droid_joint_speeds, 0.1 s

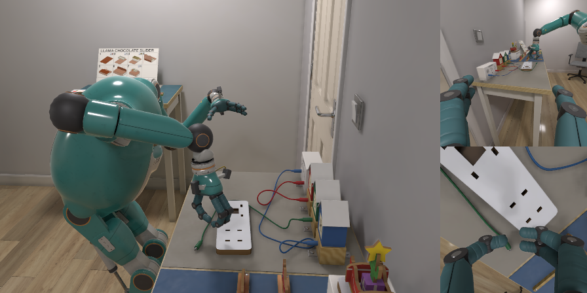R joints 81 124 -69 122 -81 66 -115, 376 -493 55, 14 -11 -99, 72 -67 17, 17, tips 0 -18 129, 12 16 131, -12 16 130. L joints 30 28 31 126 -71 84 -137, 403 185 147, 25 -97 -7, -96 -24 -13, 126, tips 0 75 145, 12 -74 147, -12 -74 147. Torso joints 399. Base. Camera 430 -1385 623, -3 93 -37, 100 3 -2

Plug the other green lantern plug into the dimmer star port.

[-0.06, 0.44, -0.46, 0.24, 0.06, -0.73, -1.54, 0.87, 0.000, 0.000, 0.000, 0.000, 0.000, 0.000, 0.000, 0.000, 0.000, 0.00, 0.00, 0.00, 0.00, 0.00, 0.00, 0.00, 0.00, 0.000, 0.000, 0.000, 0.000, 0.000, 0.000, 0.000, 0.000, 0.000, 0.000, 0.000, 0.000, 0.00]
